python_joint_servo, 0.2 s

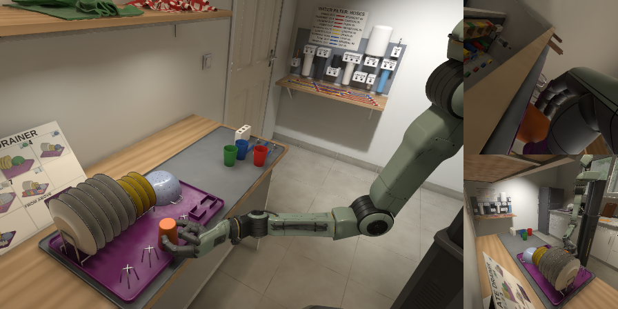R joints -61 5 78 -68 24 -24, 347 608 69, 69 72 4, -72 69 0, 57, tips 19 18 149, 31 94 150, 8 94 150, -14 50 73. Torso joints 696. Base. Camera -251 768 726, 75 -42 -52, -44 -90 9
arm.servo_j([-1.064, 0.089, 1.355, -1.193, 0.424, -0.422])
arm.gripper.move(0.057)
arm.move_thumb(0.019, 0.018, 0.149)
arm.move_index(0.031, 0.094, 0.150)
arm.move_middle(0.008, 0.094, 0.150)
arm.move_ring(-0.014, 0.050, 0.073)
torso.move(0.696)
base.move(0.000, 0.000, 0.000)

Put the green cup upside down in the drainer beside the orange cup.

arm.servo_j([-1.090, 0.016, 1.463, -1.215, 0.383, -0.393])
arm.move_ring(-0.014, 0.048, 0.078)
